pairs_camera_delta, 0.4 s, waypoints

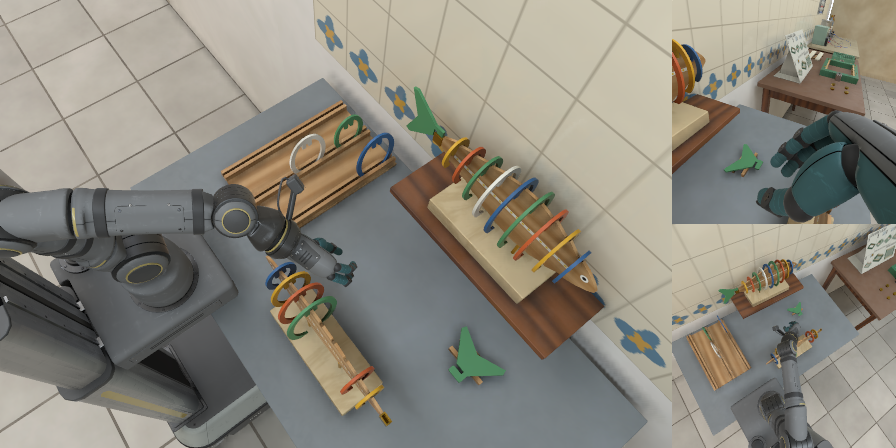R 13 60 838, 49 6 87, 58 73 -37, 22, tips 12 22 104, 17 56 106, 3 57 105. Base. Camera 1145, -1 -43 -90

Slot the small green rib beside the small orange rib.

position x=-4 y=-133 z=+105 rotation rx=-0.1 ry=-0.9 rz=-0.3 thumb thumb_x=+0 thumb_y=+0 thumb_z=+0 index index_x=+0 index_y=+0 index_z=+0 middle middle_x=+0 middle_y=+0 middle_z=+0 | base forward=+0 left=+0 turn_left=+0.0
